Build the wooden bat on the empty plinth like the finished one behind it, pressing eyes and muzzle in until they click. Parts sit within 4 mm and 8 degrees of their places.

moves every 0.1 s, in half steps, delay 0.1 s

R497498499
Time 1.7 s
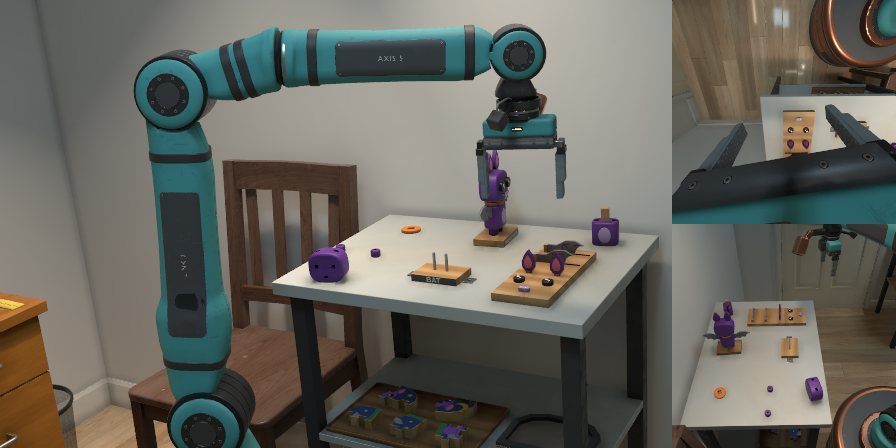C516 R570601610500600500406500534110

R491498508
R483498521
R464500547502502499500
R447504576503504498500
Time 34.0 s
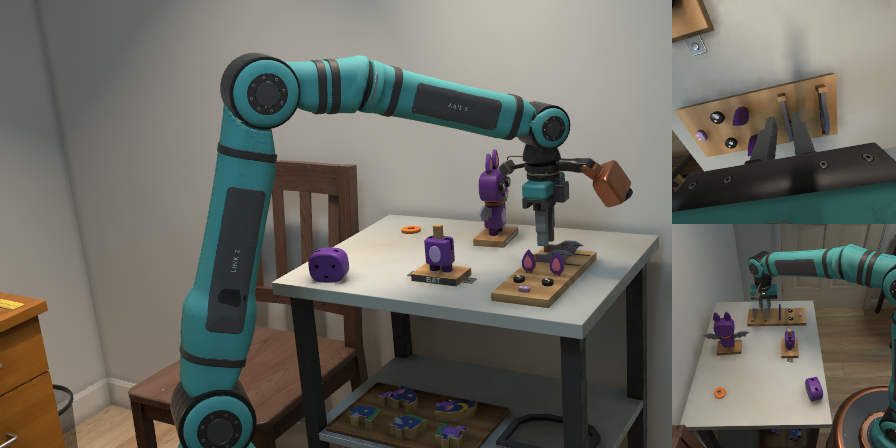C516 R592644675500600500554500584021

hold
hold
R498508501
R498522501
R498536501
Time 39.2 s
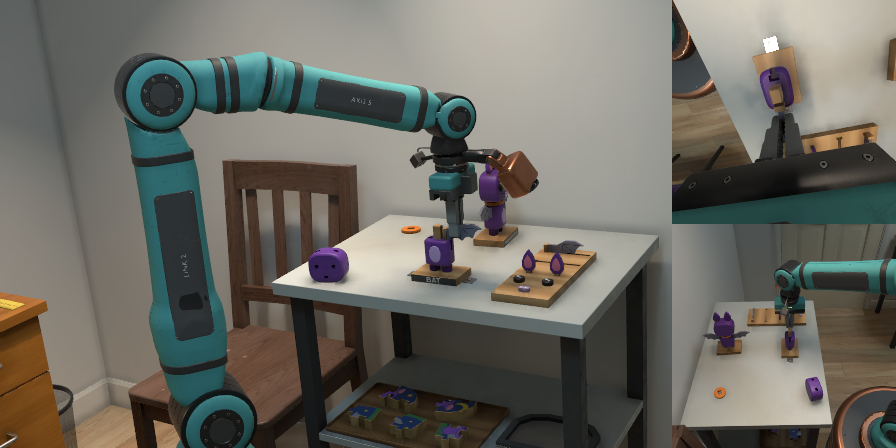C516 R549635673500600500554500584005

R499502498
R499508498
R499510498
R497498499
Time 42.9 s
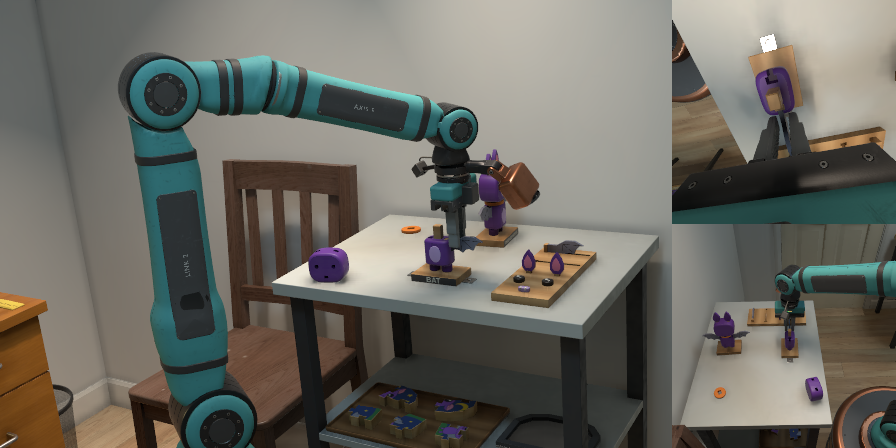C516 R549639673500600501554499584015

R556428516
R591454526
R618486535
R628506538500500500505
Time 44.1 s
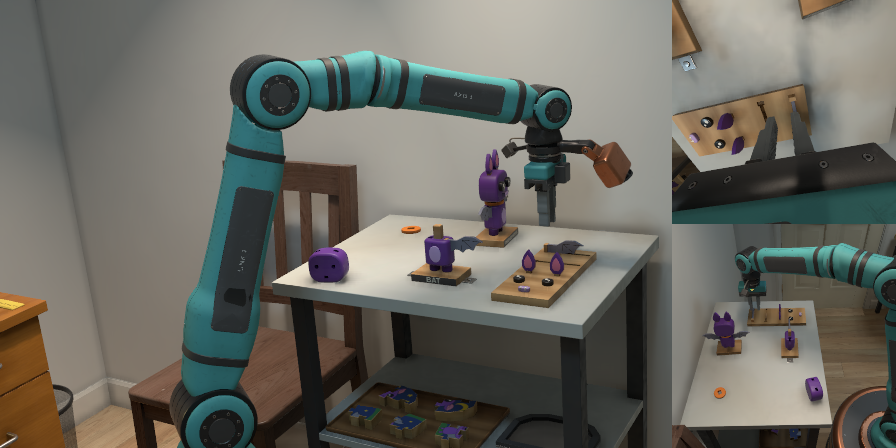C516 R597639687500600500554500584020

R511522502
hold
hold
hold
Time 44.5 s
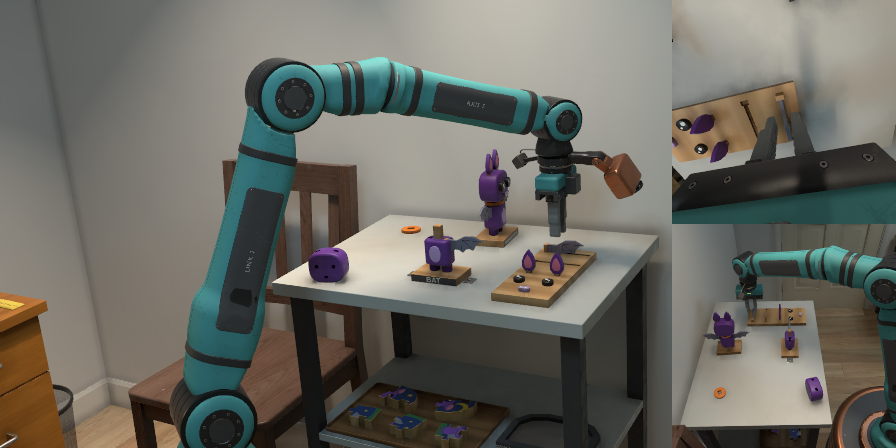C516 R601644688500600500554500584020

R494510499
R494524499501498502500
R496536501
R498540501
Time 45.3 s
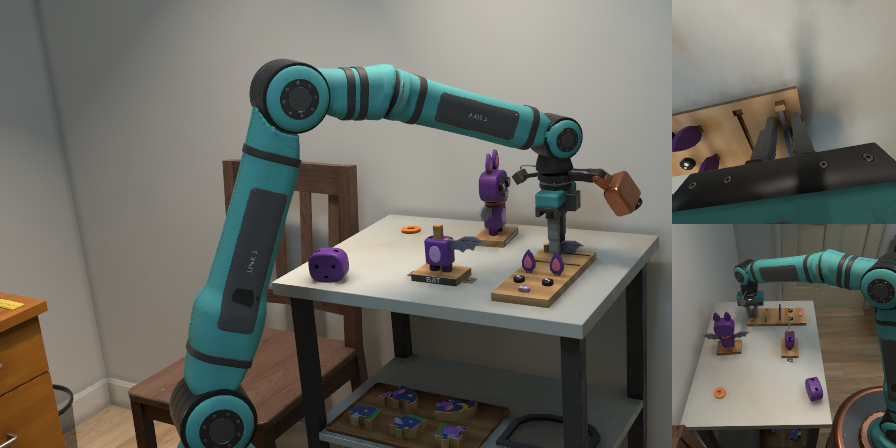C516 R601653688499600501554500584020

hold
R497496499501500497480
hold
hold
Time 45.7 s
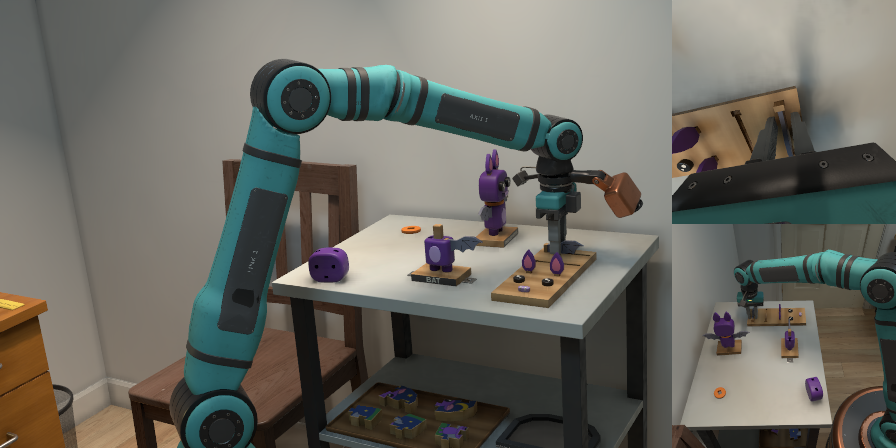C516 R601654688500600501554499584010

R497496499500500500500
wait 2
R499486498
R498474497
R496450498500496500500
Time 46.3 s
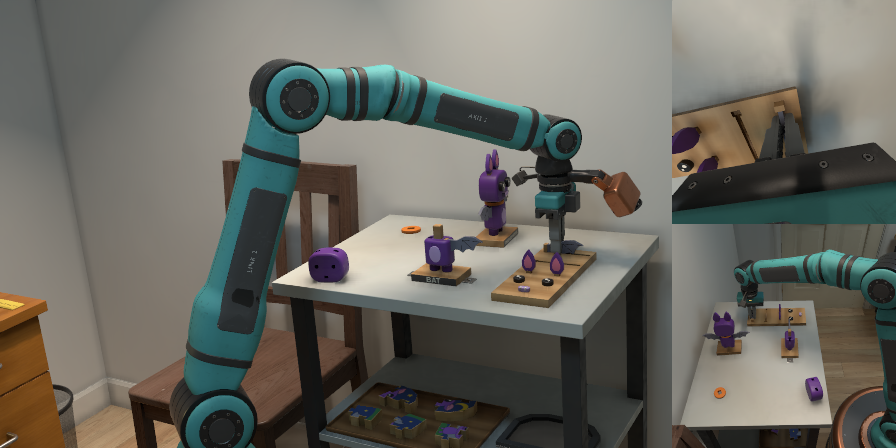C516 R601653689500600501554499584005

R492430498500490500500
R480406499500472500500
R469390496500452500500
R456386495500430500500
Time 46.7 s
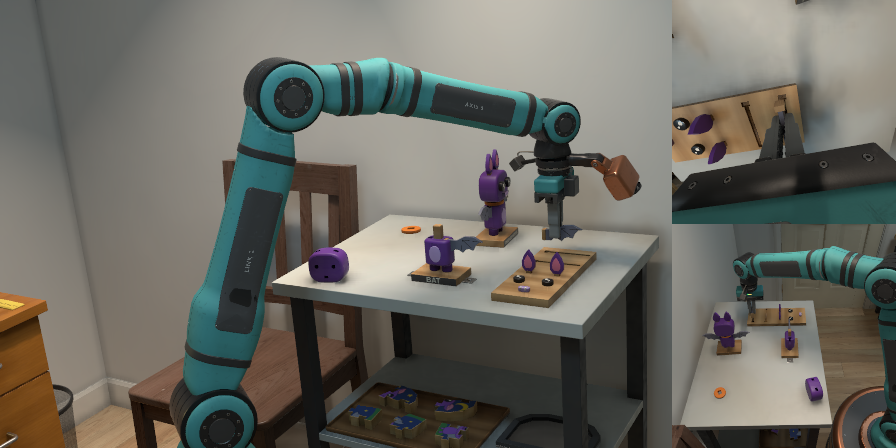C516 R600643688500600501549499587005

R448394494500416500500
R442408495500408500500
R439416495500404500500
R433424493500404500500
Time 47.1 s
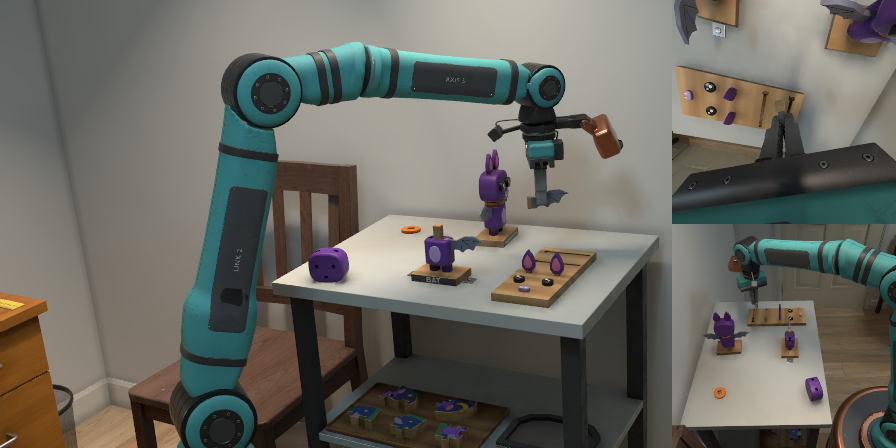C516 R592625688500600500505500600005

R428428492500404500500
R424436493500406500500
R419440493502406499500
R415446494501406502500
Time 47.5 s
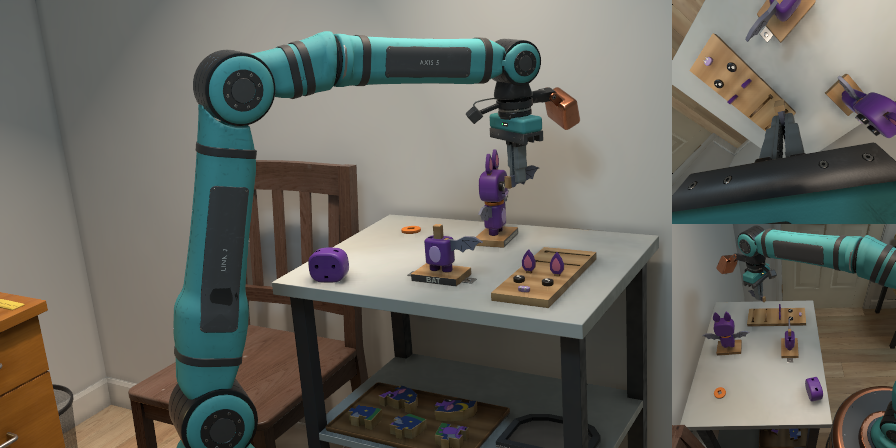C516 R580613687500600500450500586005

R411452492501404502500
R407460494500404500500
R406468492500404500500
R402480493500406500500
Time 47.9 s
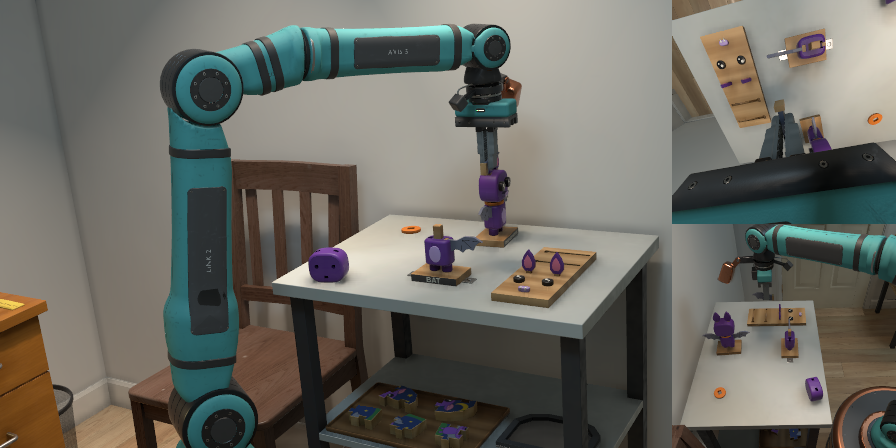C516 R566605686500600500411500546005

R402494493501406502500
R404512492501406502500
R408526491501404502500
R416546493500404500500
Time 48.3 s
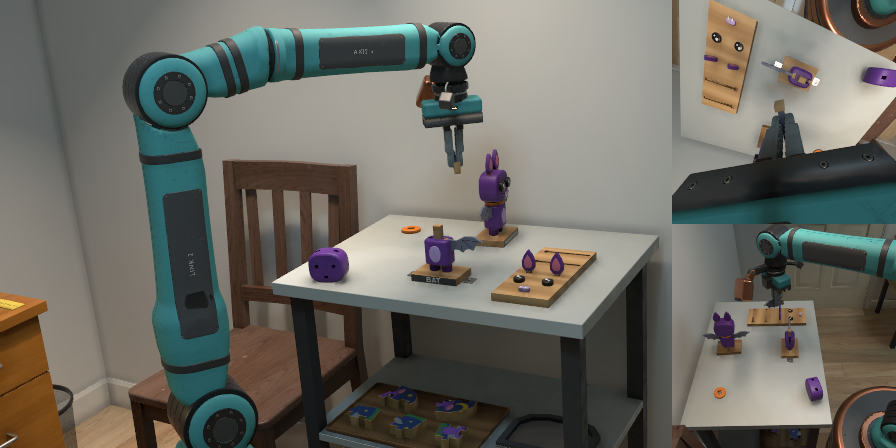C516 R550604685500600501400500491005

R425562494500406500500
R439584495500410500500
R450598497500416500500
R466600499500434500500
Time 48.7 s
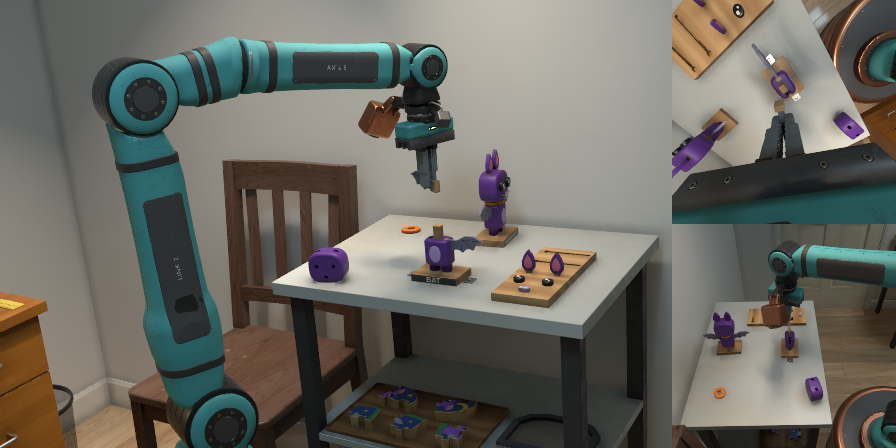C516 R537614684500600501421501439005

R477592498500454500500
R489570498500476500500
R494550499
R497526499500496500500
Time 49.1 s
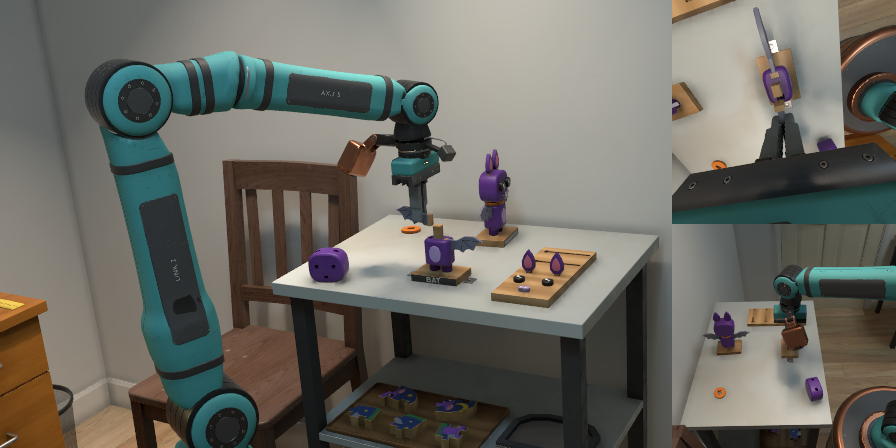C516 R532630683500600501445500417005

hold
hold
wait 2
R499500498
R497502499497502499500
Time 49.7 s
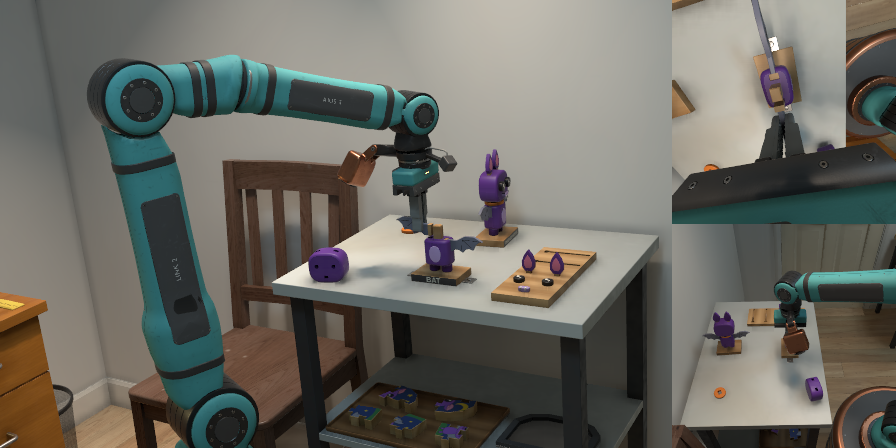C516 R532634684500600500446500416005

R497506499
R497508499
R499510498
R499510498
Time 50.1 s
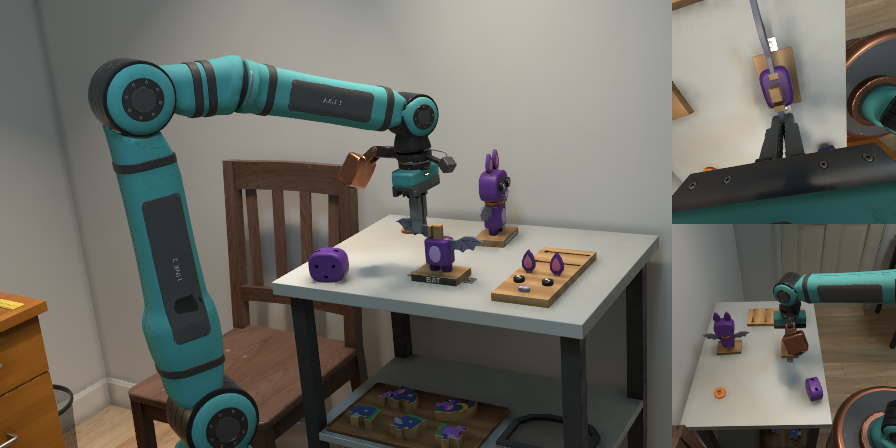C516 R532635684500600499446499416005

R499510498
R497510499
R496510498
R497510499
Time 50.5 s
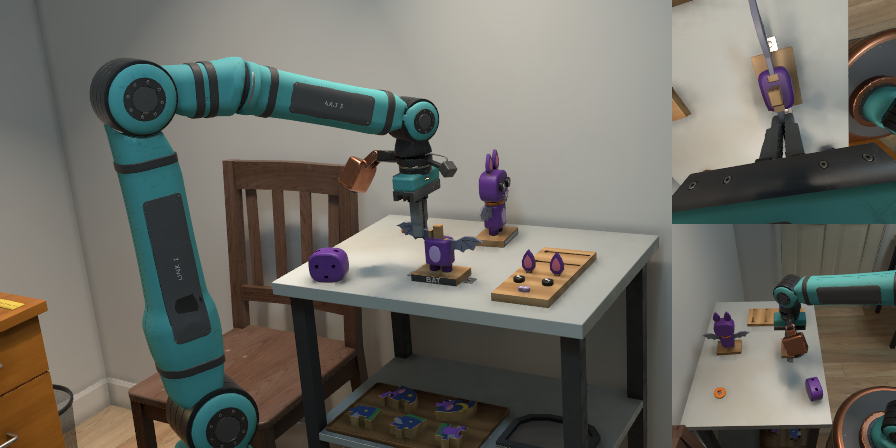C516 R532637684500600499446499416005

R499510498
R499510498
R499510498
R497508499
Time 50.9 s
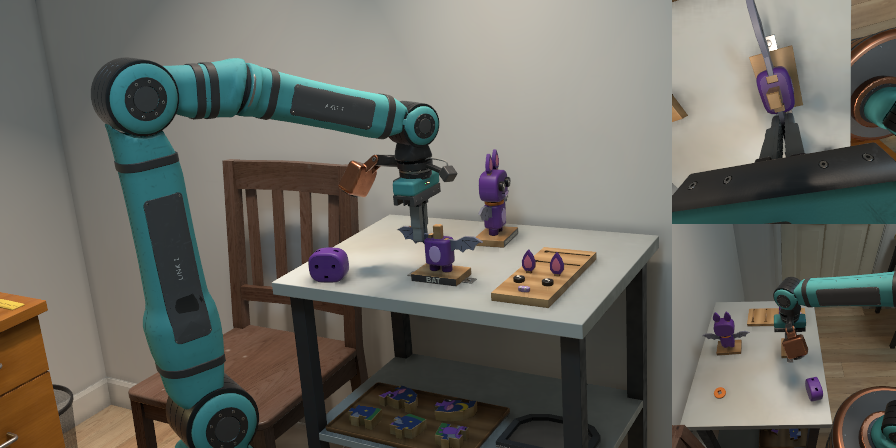C516 R532639684500600499446499416005

R497506499
hold
hold
hold
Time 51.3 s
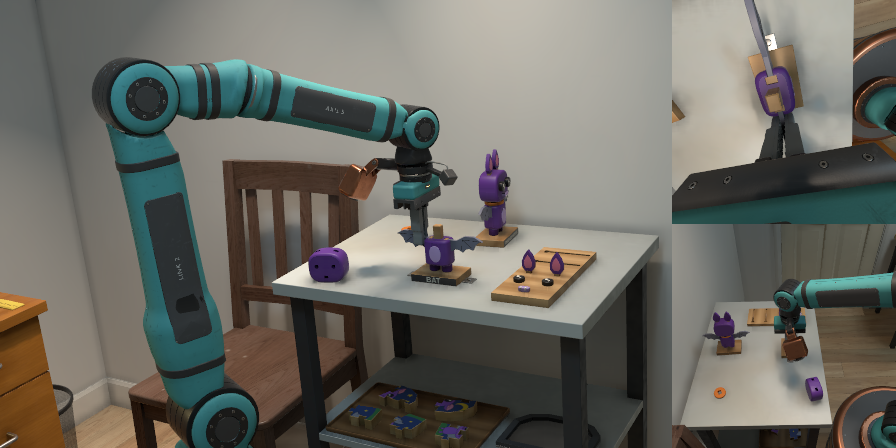C516 R532641684500600499446499416005

R499498498500500500510
hold
hold
hold
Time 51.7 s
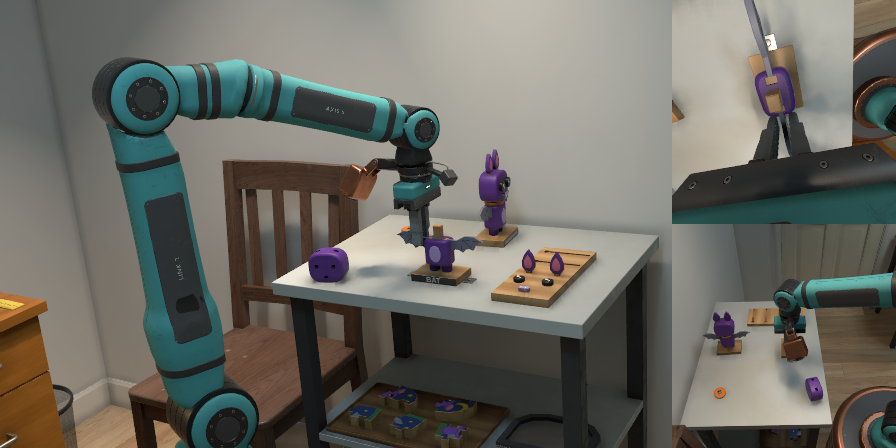C516 R532641683500600499446499416015

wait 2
R497484499
R497470499
R497442502
R498424511502502499500
R496426545505512504500
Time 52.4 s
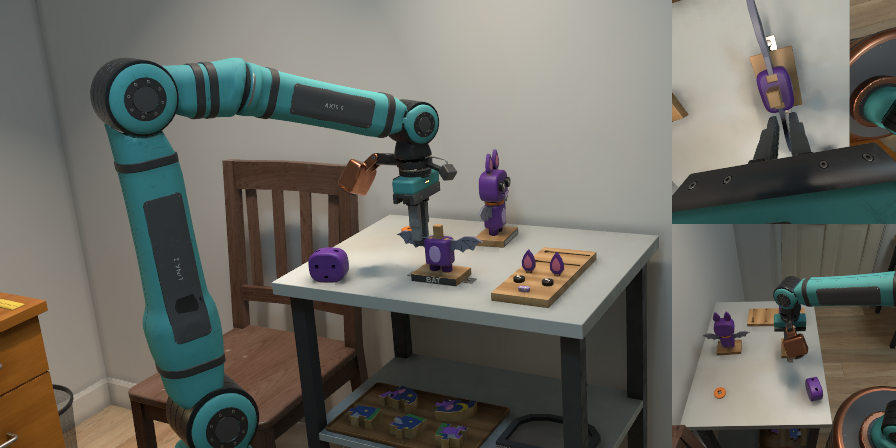C516 R532637684500600499446499416015

R494446585508524509500
R491480618514538517500
R491504633520550523540
R492520634525558524540
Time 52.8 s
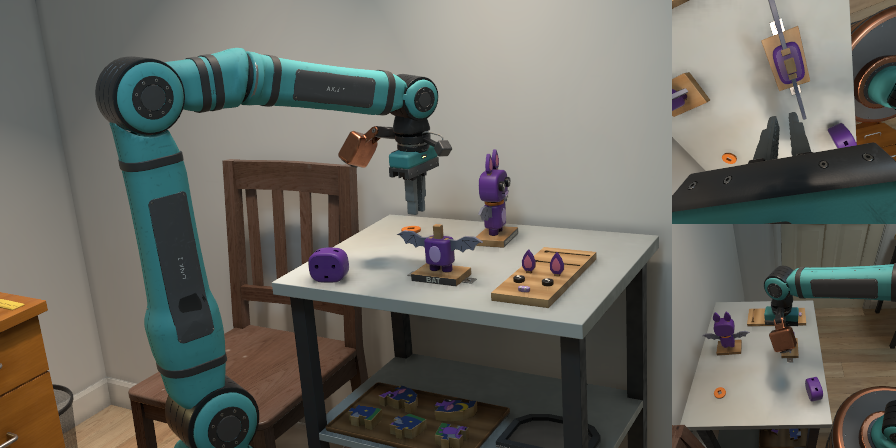C516 R531627695496600503436500423015

R493530636529562522540
R494536633532562520519
R496542632534562516500
R497544631537562512500
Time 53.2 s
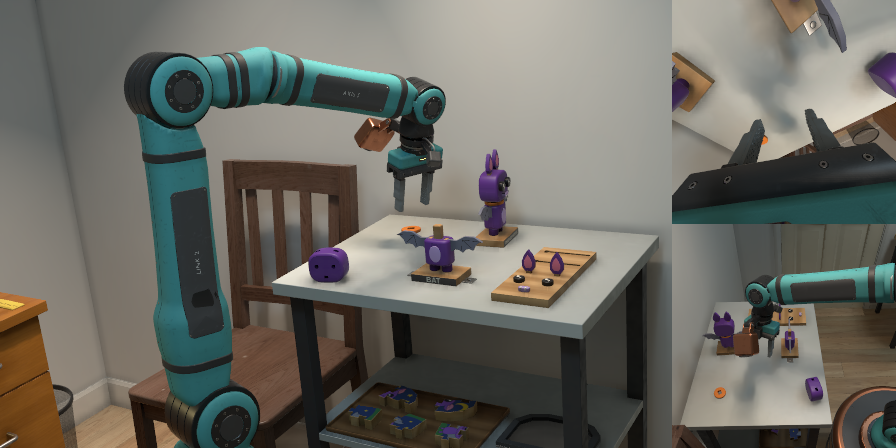C516 R530631718487597521414499449058

R499548630537562509500
R501552626538562506500
R504558619534558504500
R506558604527546501500
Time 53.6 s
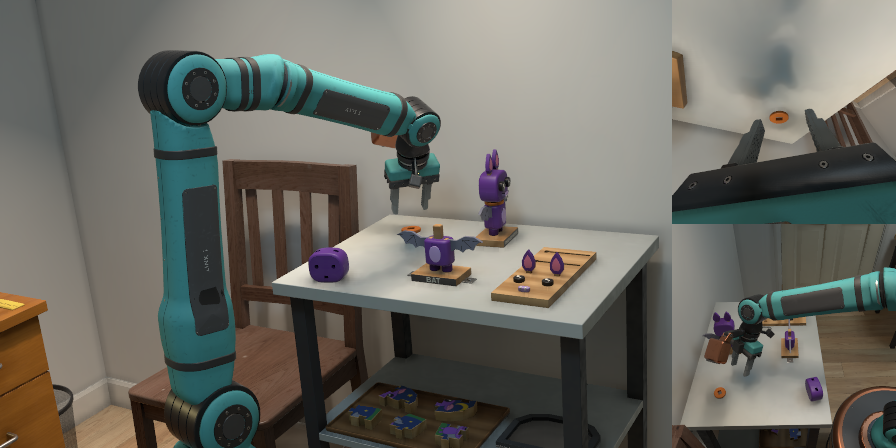C516 R530640741493590544401500483058

R503554584519530500500
R502544558512516500500
R500534536506508498500
R499518517
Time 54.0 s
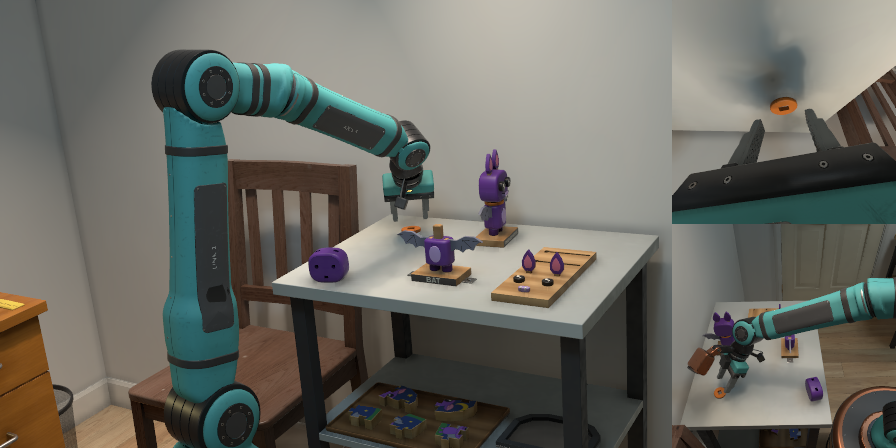C516 R531649756502584555400500505058

R497508507
R498500501
hold
hold
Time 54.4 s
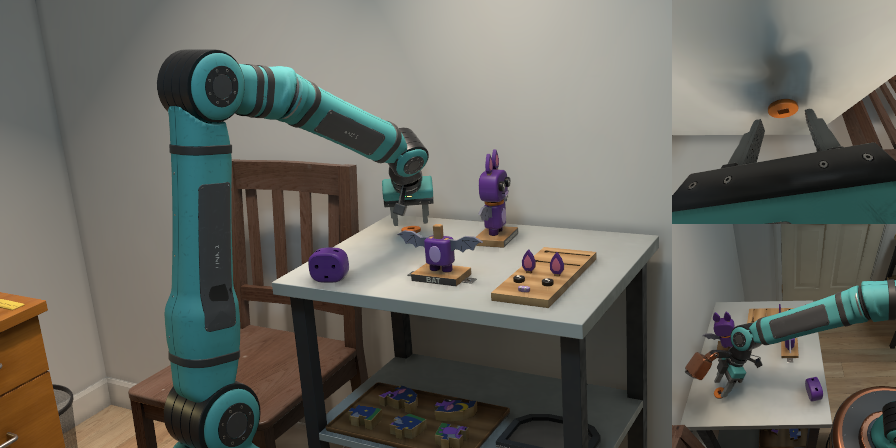C516 R531652759504583556400500506058

R499508506
R499518513
R498524516
R500520514
R498510508
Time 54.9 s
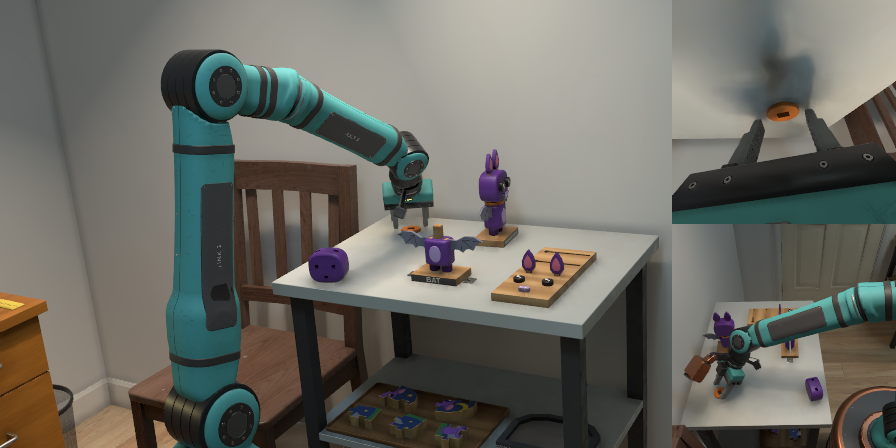C516 R531655761503583556400500506058

R498504504
hold
R499498498500500500460
R499498498500500500460
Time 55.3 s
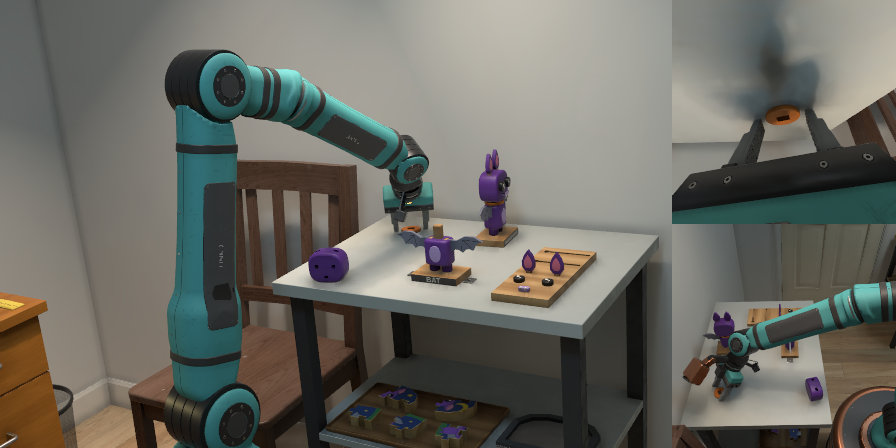C516 R531656762504583556400500506058

R499498498500500500460
R497498499500500500490
R497498499500500500490
R497498499500500500490
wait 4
R498480497
R501462490
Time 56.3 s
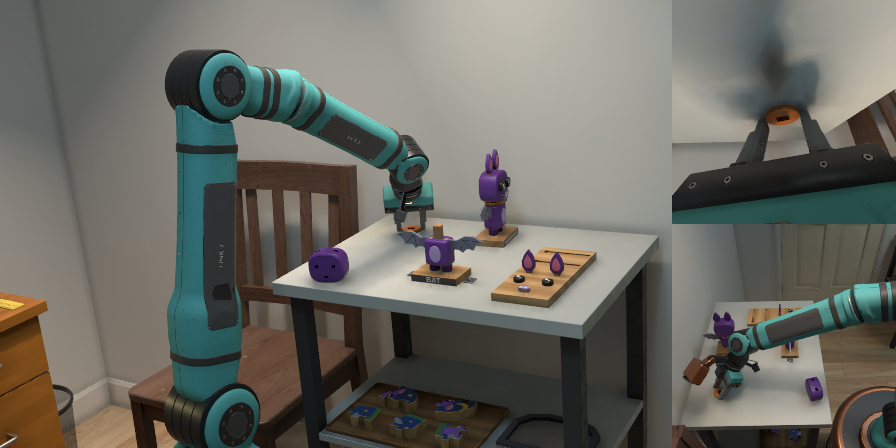C516 R531656762504583556400500506044

R502432467500504500500
R505414439500508500500
R508406411500516500500
R510412395500520500500
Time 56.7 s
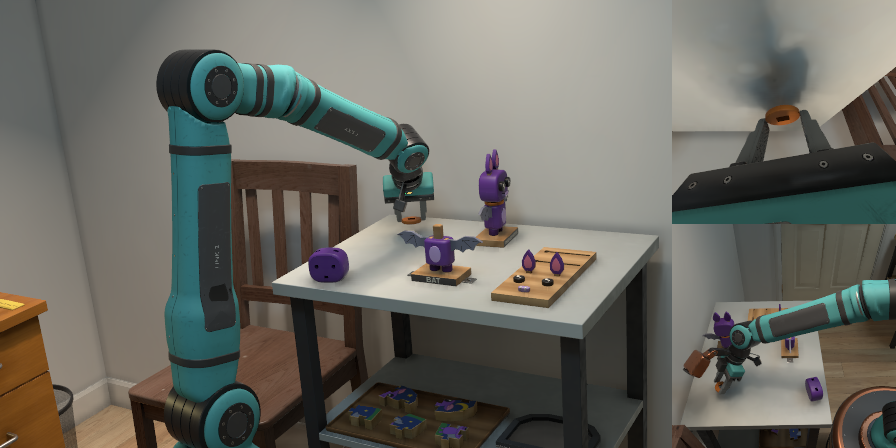C516 R532648757504583556400500508044

R513424384500524500500
R514432379499526498500
R515438373499528498500
R514444371499528498500
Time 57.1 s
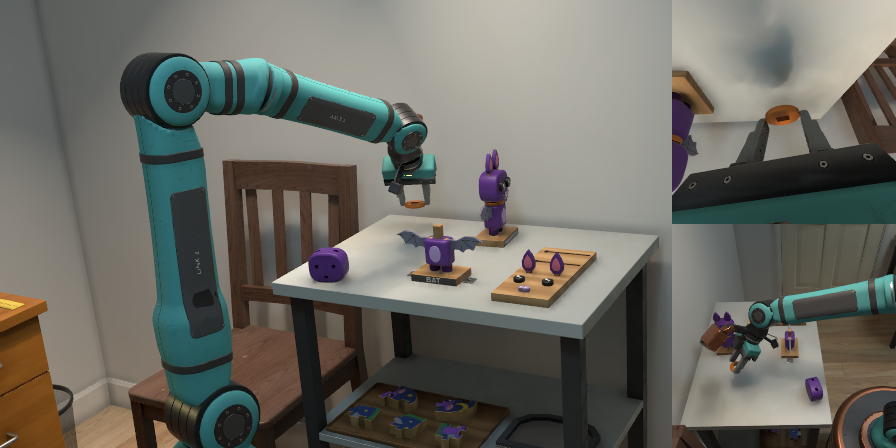C516 R534634739511583555402499521044

R514450369500526500500
R516454368499526498500
R517460365499526498500
R515466363497528499500
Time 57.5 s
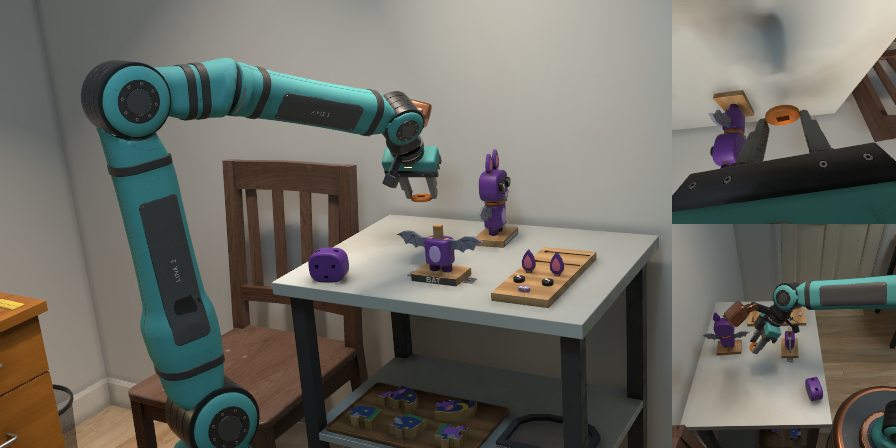C516 R537625717520582553407499536044

R514476361498526501500
R514486364498524501500
R512504380499518498500
R510520402499512498500
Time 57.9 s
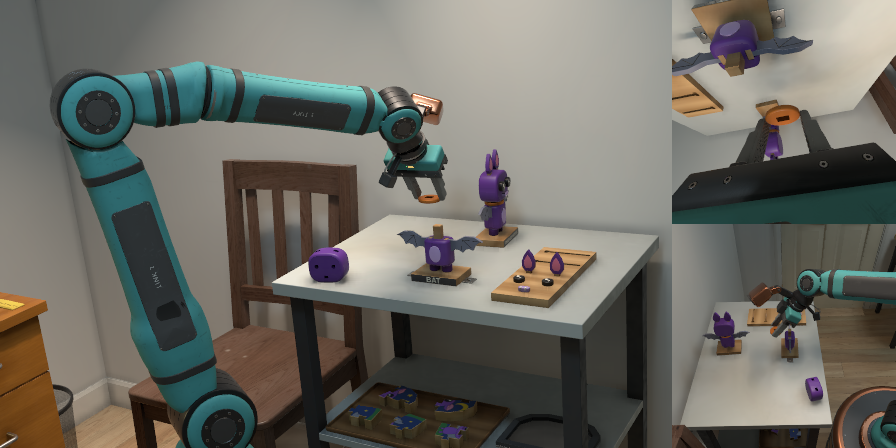C516 R540621693527582549413499549044

R508532435
R505534463
R502524484
hold
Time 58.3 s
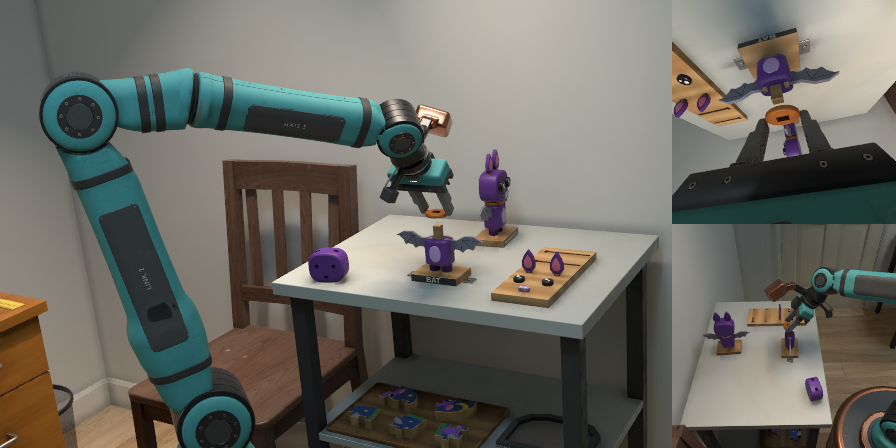C516 R541625680530582548416500554044

R498502497500502500500
hold
R499498498
hold
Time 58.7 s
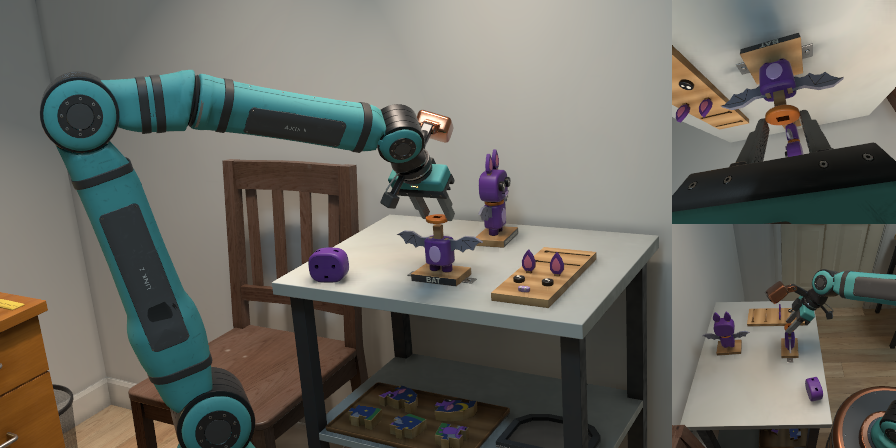C516 R541627680531583547416500555044

R499502498
R498508497
R498512497
R499512498
R499512498
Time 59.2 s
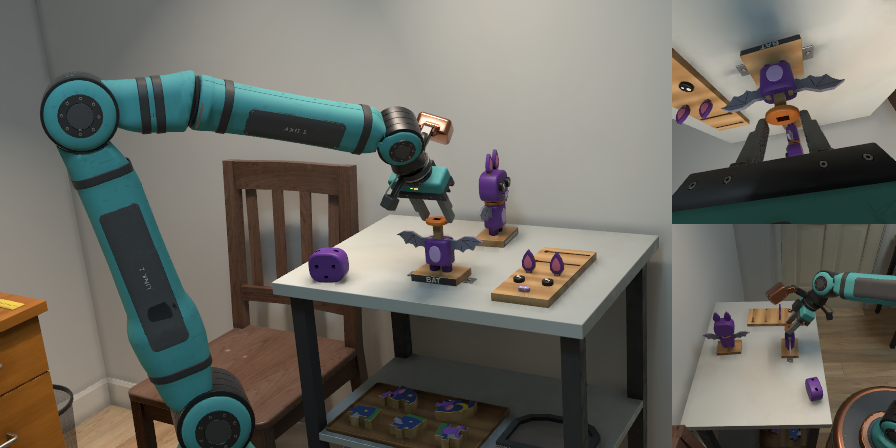C516 R541628679531583547416500555044

R497512499
R497512499
R497512499
R499512498
